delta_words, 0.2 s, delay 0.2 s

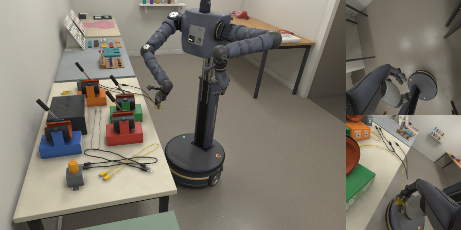R -68 848 1507, -10 99 -2, -20 0 98, 11, tips 16 33 124, 24 60 126, 6 59 124, -10 43 56, -22 42 51. L 228 580 1222, -31 74 59, -67 -62 41, 30, tips 15 -24 124, 23 -69 125, 6 -69 125, -10 -40 66, -21 -39 60. Base. Camera 1711, 2 52 85, 100 -4 0

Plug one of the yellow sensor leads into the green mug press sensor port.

R left 17 up 2 near 4 tipleft 2 close 11t503519493i497487495m500491496r500500500l501500500 L close 1t500500500i500500500m500500500r500500500l500500500 B500500500
